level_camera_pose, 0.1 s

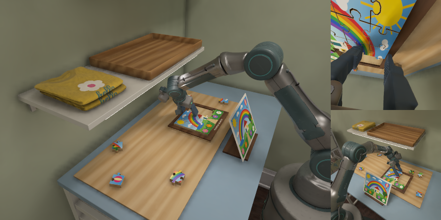R 95 643 1007, 22 82 52, -87 -7 48, 57. Base. Camera 694, -1 54 84, 100 1 0
R524661502522582552413493548057 B500500500

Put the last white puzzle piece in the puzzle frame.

R524660502
